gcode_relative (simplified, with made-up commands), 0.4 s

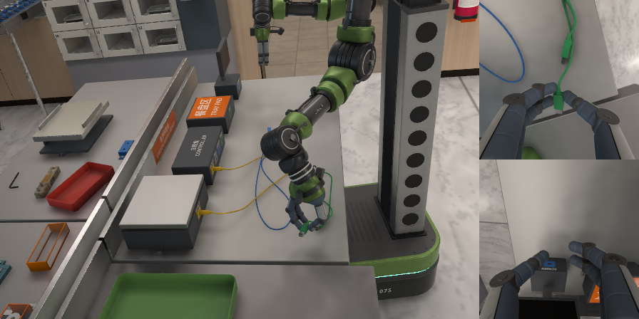R 357 -294 153, 8 0 -100, 1 100 0, 29, tips 0 -24 145, 12 23 146, -12 23 146. L 319 573 59, 6 -4 -100, -77 63 -7, 8, tips 0 13 145, 12 -11 146, -12 -13 147. Base. Camera 400 1439 866, 6 -83 -56, -99 3 -14

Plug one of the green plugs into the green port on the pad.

T1 G91 G1 X-0.2 Y-0.3 Z0.0 A0.0 B0.0 C0.0 S29.9
T2 G91 G1 X0.0 Y-0.1 Z3.2 A0.0 B0.0 C0.0 S0.0
